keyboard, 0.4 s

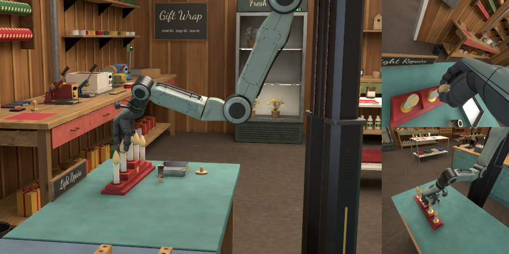R -254 410 1971, -1 100 -1, -55 0 84, 18, tips 18 37 148, 31 74 150, 8 74 150, -14 51 67. Camera 567, 0 17 99, 100 0 0

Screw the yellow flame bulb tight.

> a1 e33 x15
